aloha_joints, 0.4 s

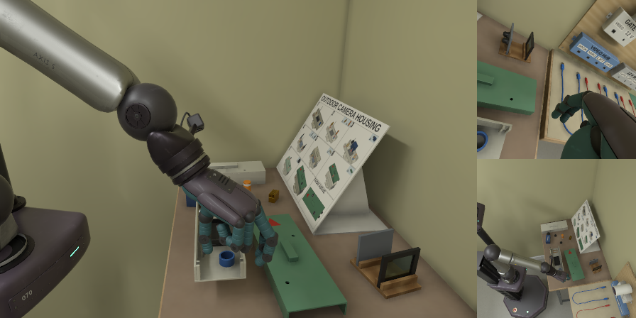R joints -11 4 -9 119 -7 20 10, 489 24 148, -1 0 -100, 100 -4 -1, 65, tips 15 6 124, 24 85 125, 6 88 125, -10 40 66, -21 39 60. Torso joints 647. Base. Camera 577 -389 455, -18 92 -35, 98 19 0
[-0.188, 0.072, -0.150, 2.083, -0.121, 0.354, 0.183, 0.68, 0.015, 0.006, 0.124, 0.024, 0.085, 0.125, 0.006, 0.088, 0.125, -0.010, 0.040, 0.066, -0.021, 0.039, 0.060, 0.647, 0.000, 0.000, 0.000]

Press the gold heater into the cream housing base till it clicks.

[-0.572, 0.260, -0.172, 1.904, -0.605, 0.486, 0.998, 0.43, 0.015, 0.018, 0.125, 0.024, 0.074, 0.125, 0.006, 0.076, 0.125, -0.010, 0.040, 0.066, -0.020, 0.038, 0.060, 0.647, 0.000, 0.000, 0.000]
